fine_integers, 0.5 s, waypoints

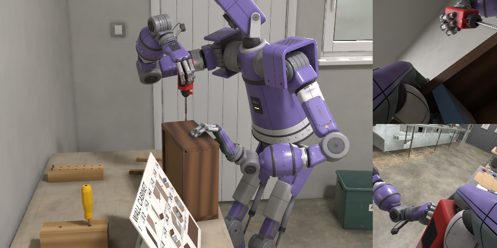R 365 -10 417, -24 10 -97, 23 97 4, 33, tips -4 21 121, 21 65 124, 5 74 126, -15 67 122. L 448 135 252, 94 -33 0, 2 4 -100, 10, tips 14 -35 124, 23 -60 126, 4 -59 125, -14 -59 121. Base. Camera 1387 1432 791, -55 -78 -29, -82 58 -1
36528,-979,41694,-3262,-28696,-1024,3294,-350,2117,12103,2148,6459,12419,457,7363,12572,-1492,6745,12153,44814,13537,25199,-9904,14622,-14230,987,1448,-3469,12435,2253,-5980,12559,420,-5934,12498,-1376,-5868,12143,0,0,0

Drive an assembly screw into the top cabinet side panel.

36579,-979,40548,-3603,-28636,-920,1849,1920,7132,9899,1994,4015,11339,420,5451,11808,-1243,5926,11938,44820,13563,25224,-10046,14654,-14096,0,1873,-7266,10453,2009,-4032,11764,482,-4901,11969,-1219,-5353,11949,-28,1,-3
